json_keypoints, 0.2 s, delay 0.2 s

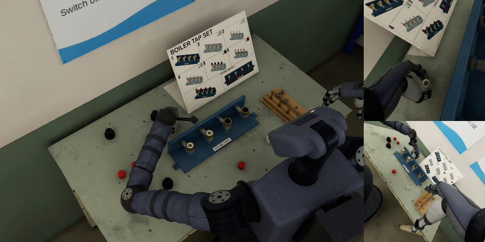R 230 -330 1098, 0 0 -100, 82 57 0, 96, tips 15 -12 123, 21 106 124, 4 106 125, -13 107 122, -28 104 102. L 591 146 825, 0 0 -100, -88 48 1, 35, tips 15 -22 124, 24 -71 125, 6 -72 125, -10 -40 66, -21 -39 60. Base. Camera -253 512 2139, 53 -25 -81, -43 -90 0
{"right": {"points": [230.4, -330.1, 1217.9, 182.6, -363.4, 1098.1, 277.6, -296.8, 1097.8], "thumb": [14.9, -12.1, 123.0], "index": [21.1, 105.7, 124.2], "middle": [4.0, 106.3, 125.3], "ring": [-12.5, 106.7, 121.6], "little": [-28.1, 104.4, 102.2]}, "left": {"points": [591.1, 145.5, 945.3, 566.4, 159.2, 825.5, 614.7, 132.6, 825.2], "thumb": [14.9, -21.6, 124.3], "index": [23.6, -71.5, 125.1], "middle": [6.4, -71.8, 125.3], "ring": [-9.9, -40.1, 66.1], "little": [-21.1, -39.3, 59.6]}, "base": [0.0, 0.0, 0.000]}

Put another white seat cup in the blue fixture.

{"right": {"thumb": [14.9, -12.0, 123.1], "index": [21.1, 105.6, 124.3]}, "left": {"points": [591.0, 145.1, 945.3, 570.5, 156.4, 825.4, 610.6, 134.3, 825.2], "thumb": [14.9, -26.0, 124.3], "index": [23.6, -68.0, 125.1], "middle": [6.4, -67.3, 125.3], "ring": [-9.9, -40.0, 66.1], "little": [-21.3, -39.4, 59.3]}, "base": [0.0, 0.0, -0.001]}
